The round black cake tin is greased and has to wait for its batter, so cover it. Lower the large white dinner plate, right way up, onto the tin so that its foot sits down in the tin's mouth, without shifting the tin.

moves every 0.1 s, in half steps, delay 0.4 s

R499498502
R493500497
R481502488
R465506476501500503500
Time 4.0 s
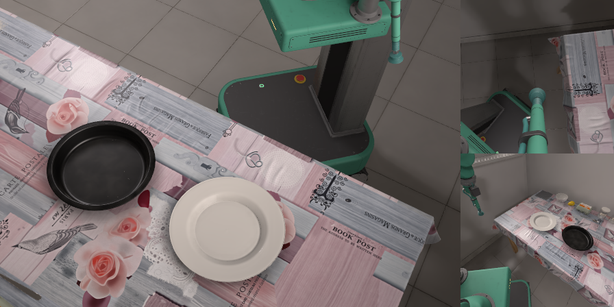C555 R595713461525596487454500411040e562609562

R447510462
R432514449501500503500
R420518442502500505500
R417522439503500508500
R417524439503500508500
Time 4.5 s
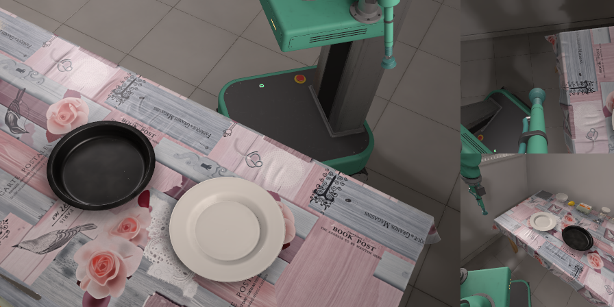C555 R588715456524596488454500411040e561609556

R418526441502500510500
R418528441501500509500
R420530442501502509500
R418534441502502510500
R421536440502500510500
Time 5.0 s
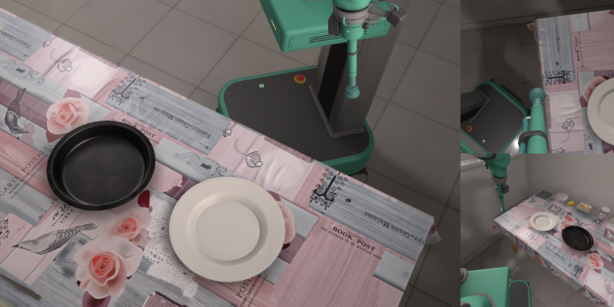C555 R568721440520598491454501411040e558613540

R422538443502500510500
R423540446502500510500
R424542444502500510500
R426546444502500510500
R428550445501500507500
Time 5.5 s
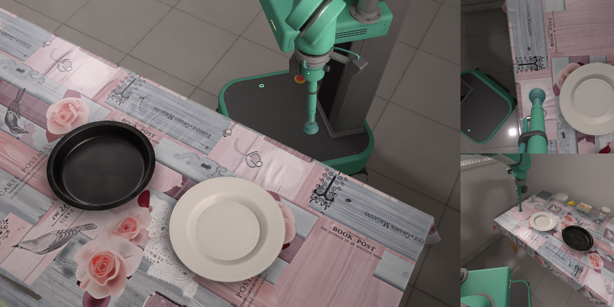C555 R545731423512599495454501411040e552623520

R431554449501500507500
R433556452501500507500
R439558454499500506500
R446562459498500506500
R452564464498500506500
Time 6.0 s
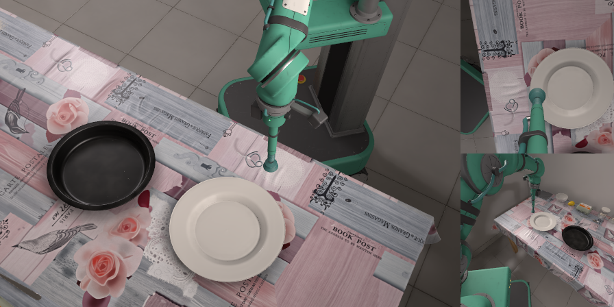C555 R524744407505600499454502411040e543640501

R455562468498500504500
R463560474
R478544484
R489526491
R495508496
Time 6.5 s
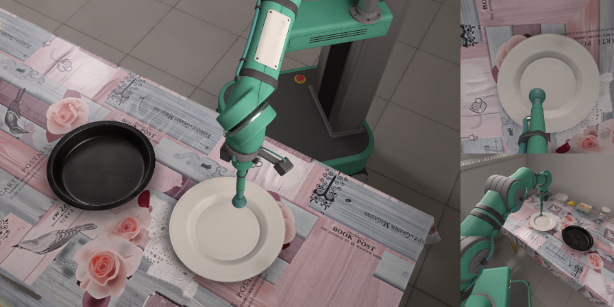C555 R508764395500600501454501411040e534668485

hold
R501496503
hold
hold
hold
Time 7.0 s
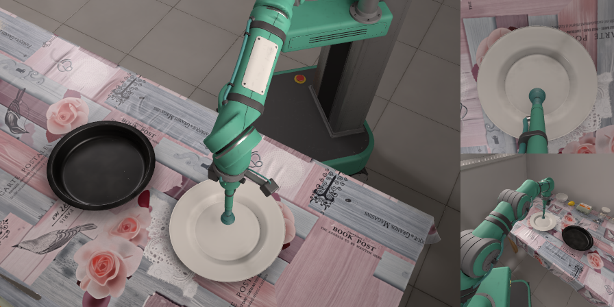C555 R504771392500600500454500411040e532676482

R501494503
hold
R501494503
hold
hold
R501500503
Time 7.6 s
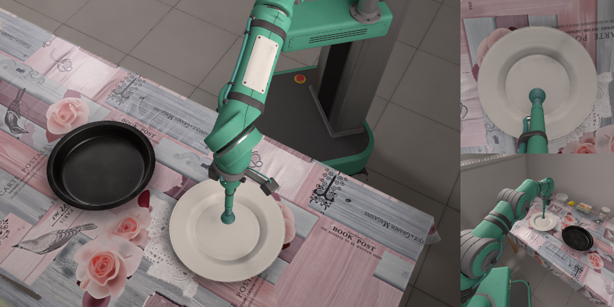C555 R504771392500600500454500411040e532675483

R499510502
R499524502
R499540502
R499550502
R499546502
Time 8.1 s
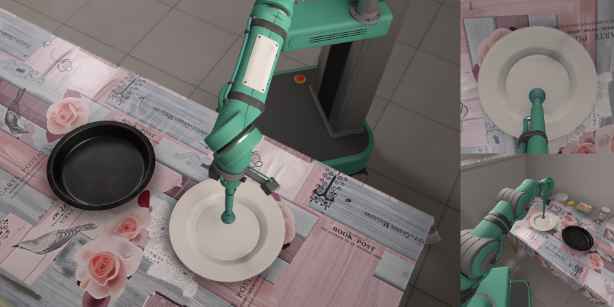C555 R504771392500600500454500411040e532675483

R499532502500500500460
R501520503
R501514503
R500504500
hold
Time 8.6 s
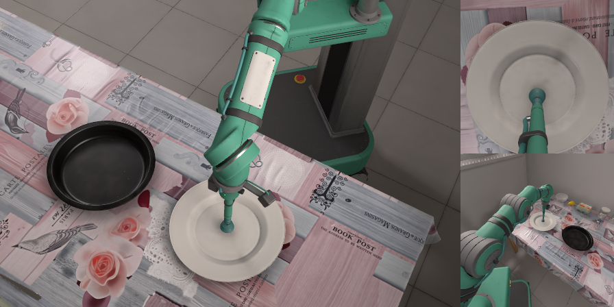C555 R504784392500600500454500411040e531682481

hold
hold
hold
R498498499
hold
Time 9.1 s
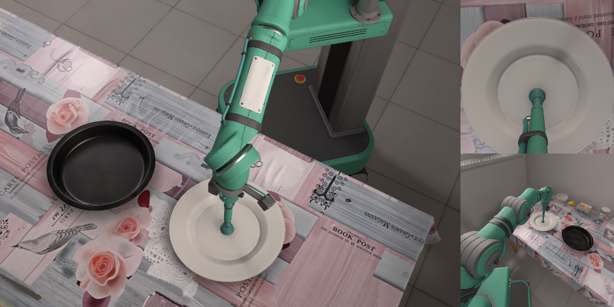C555 R504786392500600500454500411000e531684481

hold
R498488499
R498474499
R493450501
R483434508
R464424519
R443428532
R424444540
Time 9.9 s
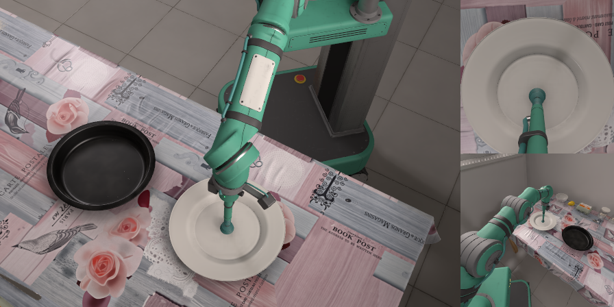C555 R504781392500600500454500411000e531681481

R413466546
R410480548
R409484550
R407488550
R407492550
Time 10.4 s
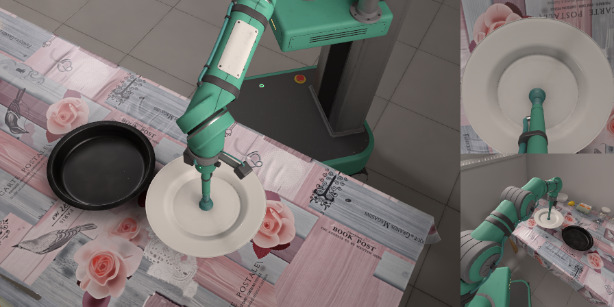C555 R487766401500600500454500411000e523670488

R410496548
R410496548
R407498550
R406498547
R410502548
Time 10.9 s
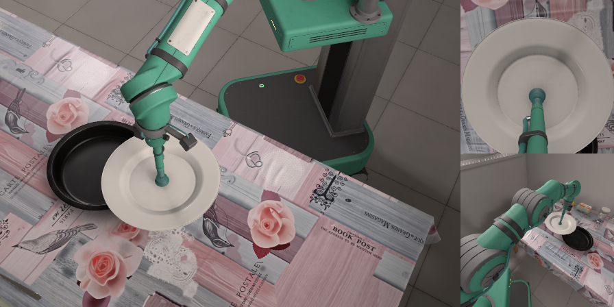C555 R461765415501600500454500411000e511669495

R413506546
R427510538
R444518530
R464516519
R481514509
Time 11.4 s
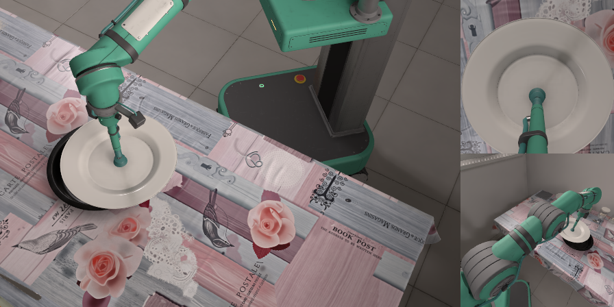C555 R438766427501600500454500411000e500675500

R493504501499500502500
R499500502
hold
hold
R501506498
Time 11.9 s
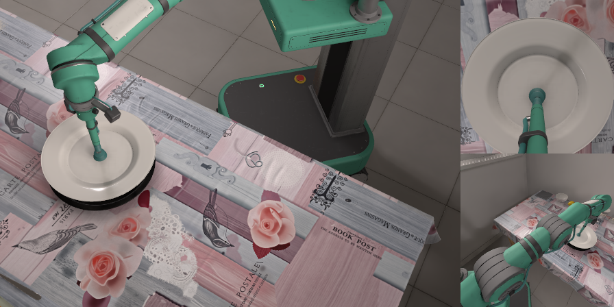C555 R427771433500600500454500411000e493684502

R501516498
R501526498
R500528500
R500524500
R498512499
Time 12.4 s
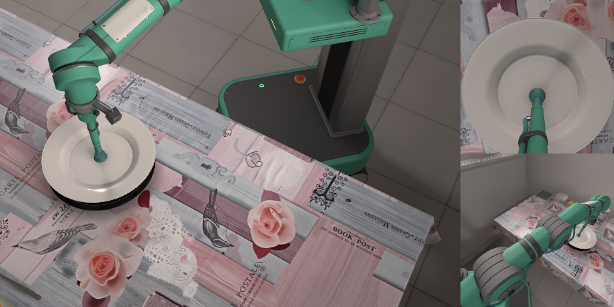C555 R427774433500600500454500411000e493685502

R498506499
R499506502
hold
hold
R499504502500500500530
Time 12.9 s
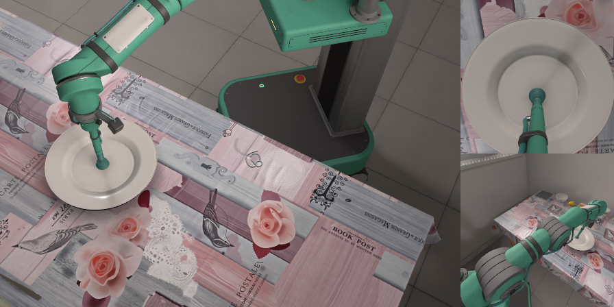C555 R427780432500600500454500411000e492688502

hold
hold
hold
hold
R502496501
hold
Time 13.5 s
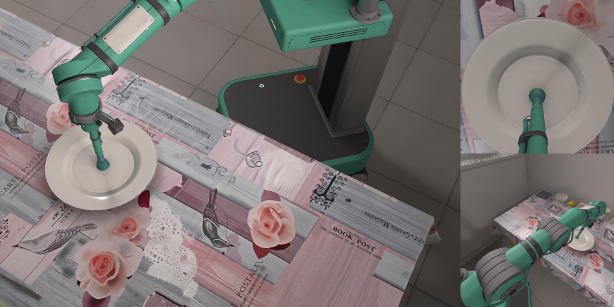C555 R427781433500600500454500411000e492689502

R501494503
R501488503
R501478503
R505460504
R509438510
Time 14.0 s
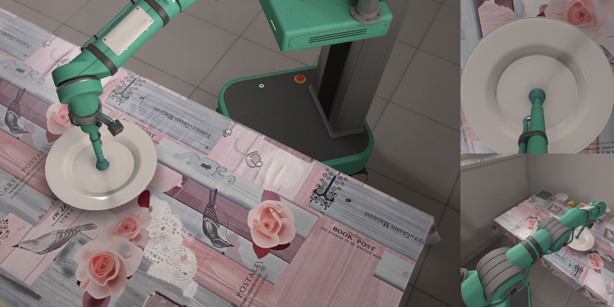C555 R427781432500600500454500411040e492689502

R513424514
R519424521
R525430528
R530434532
R534440536
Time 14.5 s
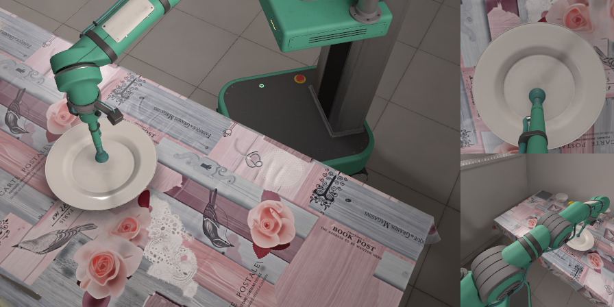C555 R428771434500600500454500411040e493681503

R530454532
R520472524
R512488514
hold
hold
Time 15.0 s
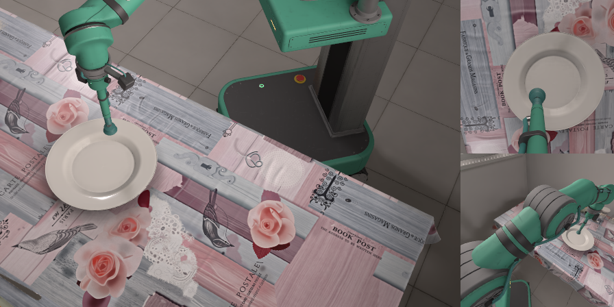C555 R436752442500600499454499411040e501655511

hold
hold
hold
hold
hold
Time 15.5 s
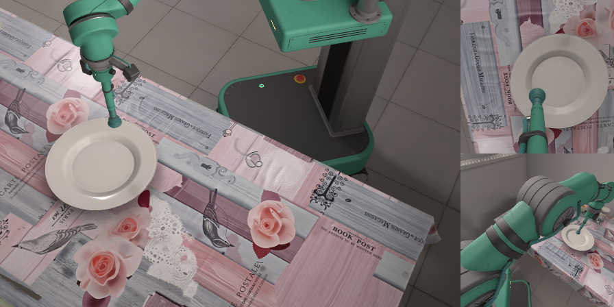C555 R438751443500600500454500411040e502653512

hold
hold
hold
hold
hold
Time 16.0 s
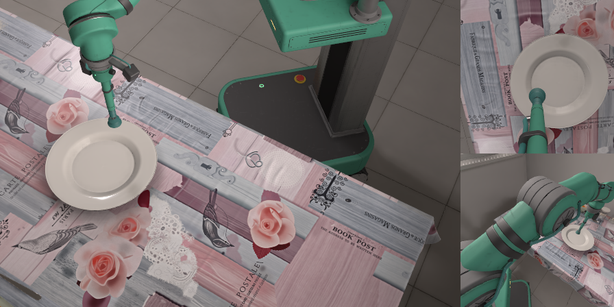C555 R438751443500600500454500411040e502653512

hold
hold
hold
hold
hold
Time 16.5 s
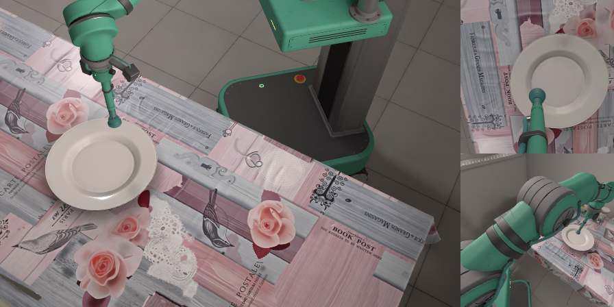C555 R438751443500600500454500411040e502653512

done
